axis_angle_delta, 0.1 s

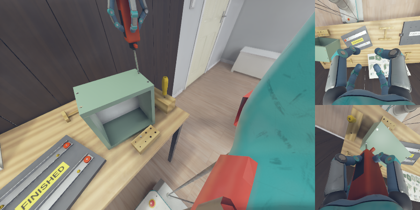R 465 -282 396, 4 3 -100, 30 95 4, 34, tips 0 -24 120, 24 0 120, 0 23 122, -24 0 121. L 338 293 522, -1 0 -100, -66 75 0, 48, tips 0 31 123, 31 0 123, 0 -30 123, -30 0 123. Base. Head -46 46. Camera 129 -57 462, 49 -50 -72, -72 -70 0

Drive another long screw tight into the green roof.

right position: 0.0 -0.2 -1.9; rotation: 0.23 0.78 -0.58 1.0; gripper: 1.9; thumb: 0.0 4.0 -3.1; index: -4.8 0.0 -4.8; middle: 0.0 -4.9 -5.3; ring: 5.0 0.0 -5.3
left position: 0.2 -0.1 0.0; rotation: 0.43 0.90 0.01 0.1; gripper: 4.8; thumb: 0.0 0.1 0.0; index: 0.0 0.0 0.0; middle: 0.0 -0.1 0.0; ring: -0.1 0.0 0.0
base: 0.0 0.0 0.0
head: 0.1 0.0
